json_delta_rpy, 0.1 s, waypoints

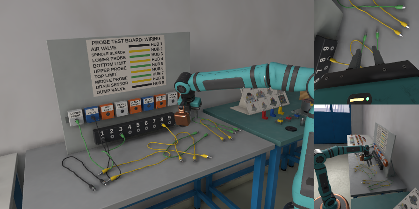R 611 -74 140, 8 -44 -89, -99 -17 -1, 33. Base. Camera 12 948 582, 61 -74 -30, -78 -62 -5

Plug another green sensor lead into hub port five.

{"arm": {"position": {"x": 14.0, "y": -32.4, "z": -45.9}, "rotation": {"roll": -0.4, "pitch": 0.0, "yaw": -13.1}}, "base": {"forward": 0.1, "left": -0.9, "turn_left": 0.0}}
